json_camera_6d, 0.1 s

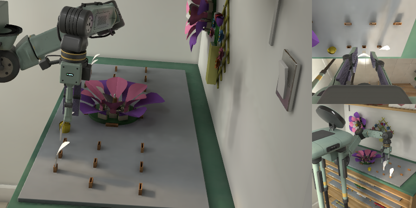R -230 21 1317, -13 91 38, 0 38 -92, 35. Base. Camera 695, 8 -92 -39
{"arm": {"position": [-0.230, 0.021, 1.317], "rotation": [0.991, 0.124, 0.047, -0.005, 0.385, -0.923], "gripper": 0.035}, "base": [0.000, 0.000, 0.000]}

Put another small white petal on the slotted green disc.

{"arm": {"position": [-0.221, -0.022, 1.313], "rotation": [0.990, 0.144, -0.001, -0.057, 0.381, -0.923], "gripper": 0.034}, "base": [0.000, 0.000, 0.000]}
